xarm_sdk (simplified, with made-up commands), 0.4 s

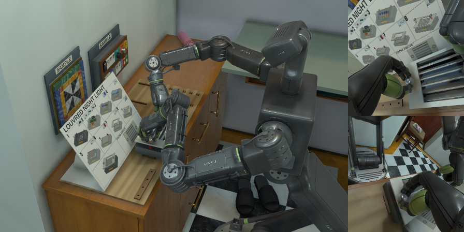R 496 -139 97, 0 1 -100, -64 77 1, 15, tips 15 31 124, 23 62 125, 6 60 125, -10 43 56, -22 42 51. L 502 24 100, 2 1 -100, -98 -21 -2, 15, tips 15 -31 124, 23 -62 125, 6 -61 125, -10 -43 56, -22 -41 51. Base. Camera 60 1225 1181, 22 -76 -61, -96 -29 2
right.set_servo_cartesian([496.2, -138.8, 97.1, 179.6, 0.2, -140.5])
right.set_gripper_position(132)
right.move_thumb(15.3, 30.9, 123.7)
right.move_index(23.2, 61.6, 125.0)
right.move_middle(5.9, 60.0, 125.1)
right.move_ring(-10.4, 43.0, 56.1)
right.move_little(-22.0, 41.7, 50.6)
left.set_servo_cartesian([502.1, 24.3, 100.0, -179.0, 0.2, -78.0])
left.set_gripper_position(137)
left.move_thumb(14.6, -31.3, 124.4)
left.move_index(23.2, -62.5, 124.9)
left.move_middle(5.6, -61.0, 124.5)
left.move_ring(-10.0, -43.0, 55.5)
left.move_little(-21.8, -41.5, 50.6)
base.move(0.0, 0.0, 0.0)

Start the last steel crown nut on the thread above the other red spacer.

right.set_servo_cartesian([496.1, -139.3, 96.6, 179.1, 0.2, -143.5])
right.set_gripper_position(0)
right.move_thumb(16.7, 45.4, 119.4)
right.move_index(21.8, 53.7, 122.6)
right.move_middle(5.8, 54.8, 123.4)
right.move_ring(-10.7, 42.5, 55.7)
right.move_little(-21.6, 41.6, 50.6)
left.set_servo_cartesian([502.2, 24.0, 98.2, -178.5, 0.2, -80.8])
left.set_gripper_position(1)
left.move_thumb(15.2, -40.9, 121.6)
left.move_index(22.7, -58.1, 123.5)
left.move_middle(5.6, -56.5, 122.7)
left.move_ring(-10.3, -42.5, 55.7)
left.move_little(-21.1, -40.7, 51.2)
base.move(0.1, 0.0, 0.0)
